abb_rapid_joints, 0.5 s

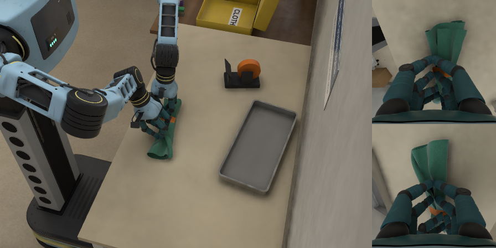R joints 86 17 -121 110 -132 69 112, 421 -32 33, 42 -2 -91, -91 4 -42, 0, tips 19 -8 131, 19 7 131, -19 8 131, -19 -7 131. L joints 74 32 -102 103 -104 66 76, 399 54 31, -5 -15 -99, 100 5 -5, 0, tips 19 2 131, 19 -7 133, -19 -6 132, -19 7 133. Torso joints 808. Base. Camera 750 -859 1145, -18 61 -77, 96 28 0
T_ROB_R: MoveAbsJ [86.3,17.1,-120.8,110.4,-132.0,69.0,111.9], vmax, fine, tool0;
T_ROB_R: g_MoveTo 0.0;
T_ROB_R: Set_thumb [18.9,-8.0,130.6];
T_ROB_R: Set_index [18.6,6.9,130.6];
T_ROB_R: Set_middle [-18.6,8.1,131.1];
T_ROB_R: Set_ring [-18.6,-7.4,131.0];
T_ROB_L: MoveAbsJ [73.8,32.3,-101.6,103.2,-103.6,66.3,76.0], vmax, fine, tool0;
T_ROB_L: g_MoveTo 0.0;
T_ROB_L: Set_thumb [18.8,1.6,131.4];
T_ROB_L: Set_index [18.6,-7.1,132.6];
T_ROB_L: Set_middle [-18.6,-5.8,132.0];
T_ROB_L: Set_ring [-18.6,7.5,132.9];
Set_torso [808.1];
Set_base [0.0,0.0,0.0];

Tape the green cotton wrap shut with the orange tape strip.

T_ROB_R: g_MoveTo 0.5;
T_ROB_R: Set_thumb [19.0,3.9,124.7];
T_ROB_R: Set_index [18.6,-11.4,121.3];
T_ROB_R: Set_middle [-18.6,-11.1,120.7];
T_ROB_R: Set_ring [-18.6,11.8,120.6];
T_ROB_L: MoveAbsJ [73.6,31.8,-101.6,102.2,-102.8,66.6,75.2], vmax, fine, tool0;
T_ROB_L: Set_thumb [18.1,-28.0,108.7];
T_ROB_L: Set_index [18.6,35.8,94.7];
T_ROB_L: Set_middle [-18.6,36.8,94.1];
T_ROB_L: Set_ring [-18.6,-36.9,94.0];
Set_base [0.0,-0.1,0.0];
